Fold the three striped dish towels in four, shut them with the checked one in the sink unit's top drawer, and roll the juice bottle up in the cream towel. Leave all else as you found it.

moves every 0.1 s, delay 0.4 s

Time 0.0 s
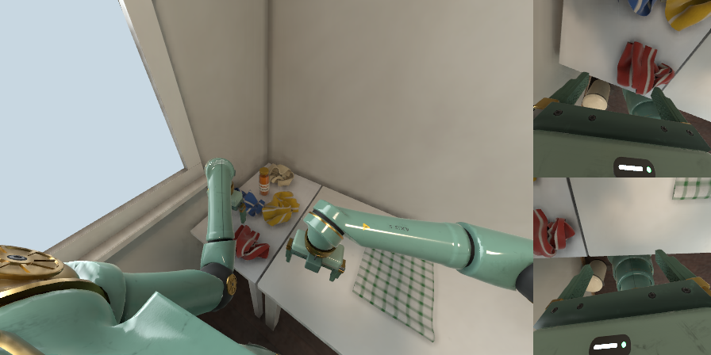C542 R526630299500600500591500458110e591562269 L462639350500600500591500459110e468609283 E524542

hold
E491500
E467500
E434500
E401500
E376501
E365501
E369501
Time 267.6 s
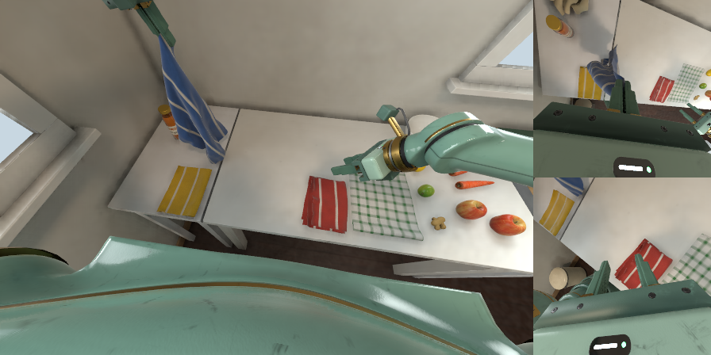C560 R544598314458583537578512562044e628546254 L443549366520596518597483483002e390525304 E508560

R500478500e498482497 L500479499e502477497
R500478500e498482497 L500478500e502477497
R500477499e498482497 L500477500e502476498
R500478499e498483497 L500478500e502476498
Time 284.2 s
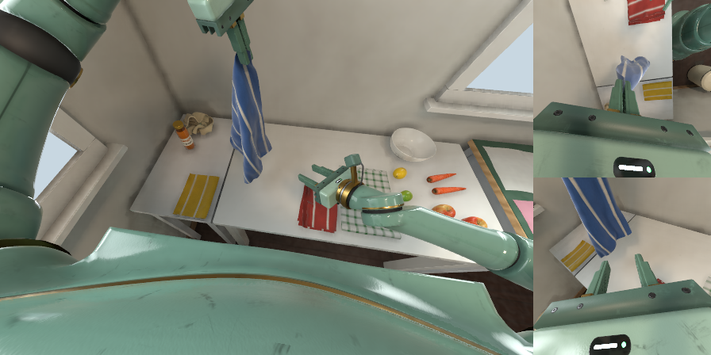C560 R526613319447548570580500560044e618579245 L487551352523596514445525420002e416532319 E508560

L500499499503514502500
L500499499503514502500
L500500499503513502500
L500500499503513502500
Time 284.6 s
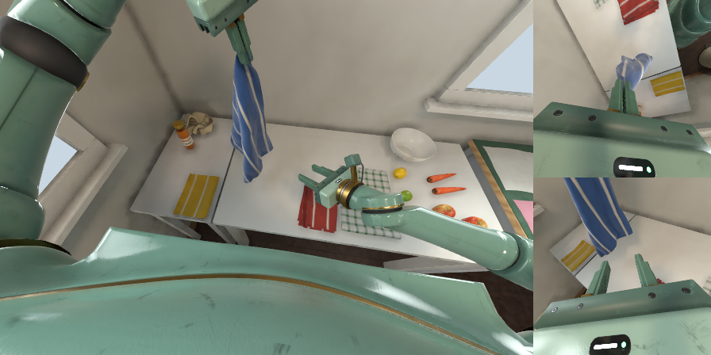C560 R526613319447548570580500560044e618579245 L487551352524596513428526436002e417534319 E508560

L500500499503514502500
L500499500503514501500e505508501
L500499500503514501500
L500500500503514502500
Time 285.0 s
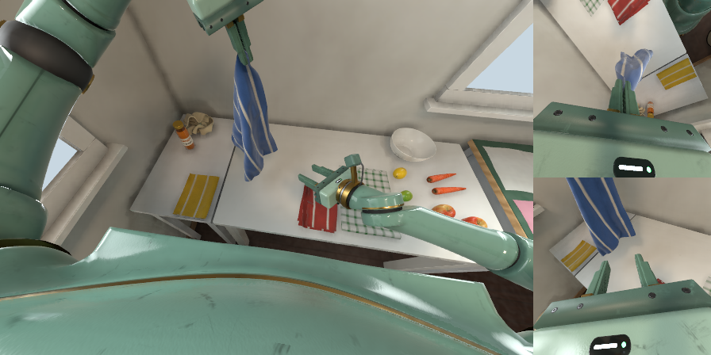C560 R526613319447548570580500560044e618579245 L487551352523596513415526454002e418535319 E508560

L500500499504513502500e500500500
L500499499504513502500
L500499499503514502500
L500500500503514501500e499499500
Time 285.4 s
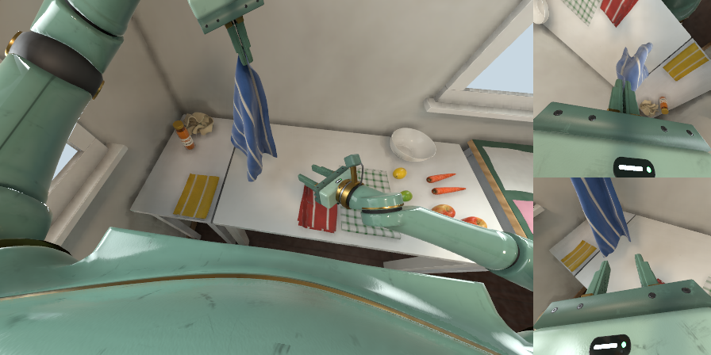C560 R526613319447548571580500560044e618579245 L487551352524596512407526473002e419538319 E508560

L500500500503514501500
L499499500503514502500e499497500
L500499499503514502500
L500499499503513501500
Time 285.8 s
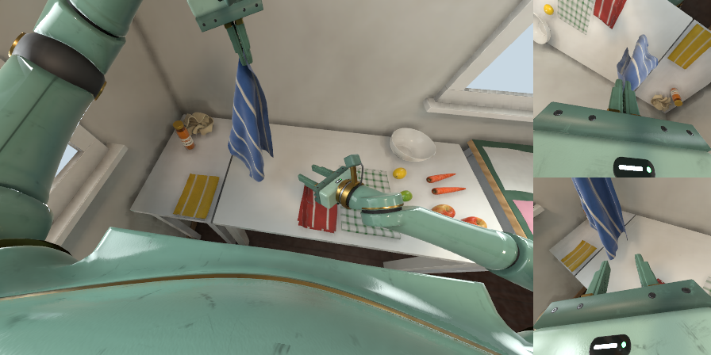C560 R526613319447548571580500560044e618579245 L487552352523596512403524494002e420539320 E508560

L500500499503513501500e500501500
L500500500503514502500e499495500
L499499500503514502500
L500499499503513502500
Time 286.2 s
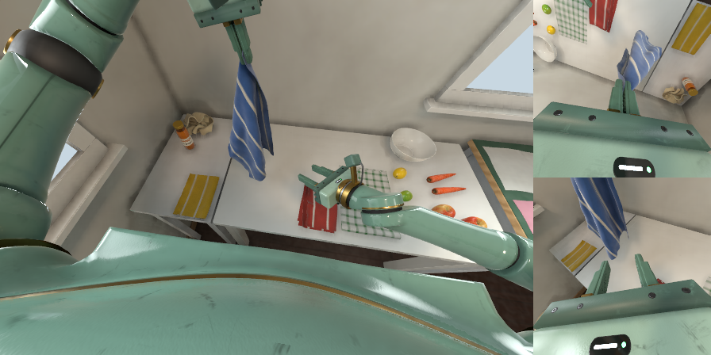C560 R526613319447548570580500560044e618579245 L487551352523597512403522513002e419538320 E508560

L500500499503514502500
L500500499503514502500e500499500
L500500500503513501500
L499499500503513501500
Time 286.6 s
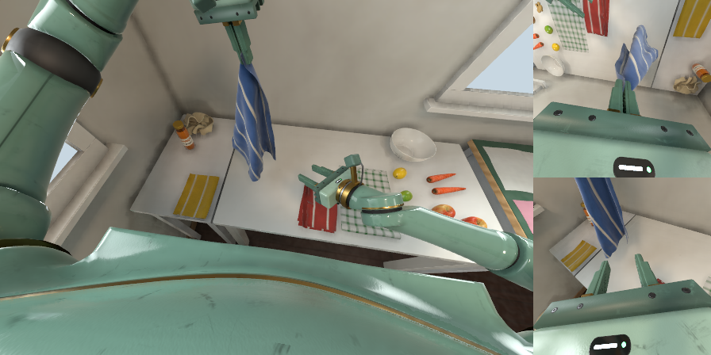C560 R526613319447548571580500560044e618579245 L487551352523597511408518536002e419537320 E508560

L500500499503514502500e499497500
L500499499503514502500
L500499500503514502500
L500499500503514501500e500500500
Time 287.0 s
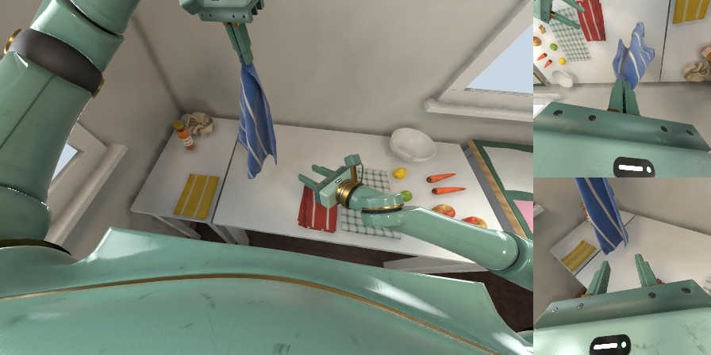C560 R526613319447548571580500560044e618579245 L487552352523597511417514554002e419538320 E508560

L500500500503514501500
L499499499503512501500e499496500
L500499499502508501500
hold
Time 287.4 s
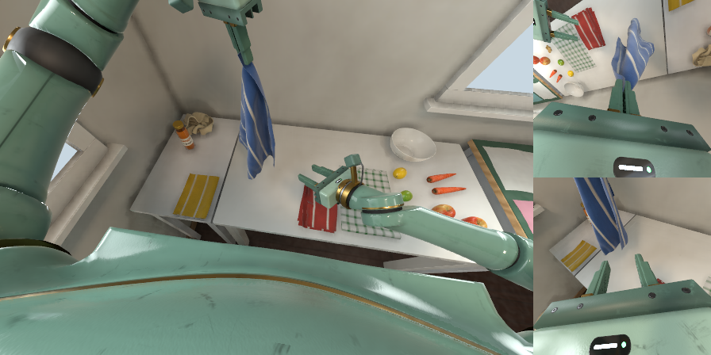C560 R526613319447548570580500560044e618579245 L487551352523597510428509569002e420537320 E508560

hold
hold
hold
hold
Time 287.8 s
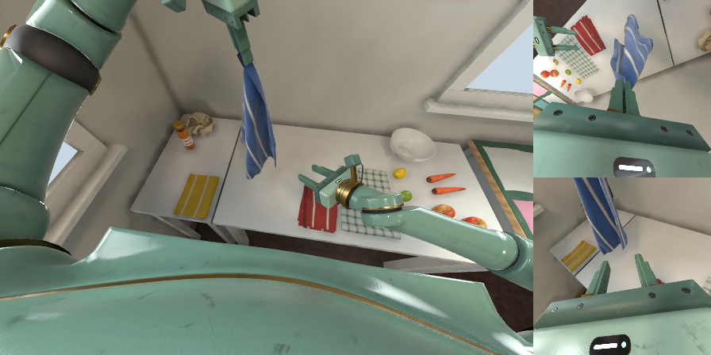C560 R526613319447547571580500560044e618579245 L487552352523597510441505581002e419537320 E508560

hold
hold
hold
hold
